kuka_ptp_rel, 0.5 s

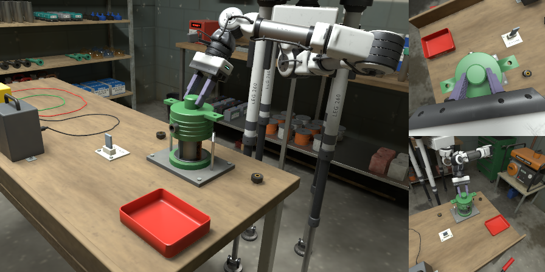R joints -42 103 71 133 97 80 -66, 632 -213 193, 47 -27 -84, -50 -87 1, 41. Torso joints 619. Base. Camera 1417 101 455, -86 -31 -40, -36 93 5

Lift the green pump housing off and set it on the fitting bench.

PTP_REL {A1 6.56, A2 2.65, A3 0.53, A4 -11.18, A5 -1.77, A6 0.24, A7 4.43}
GRIP(25.9)
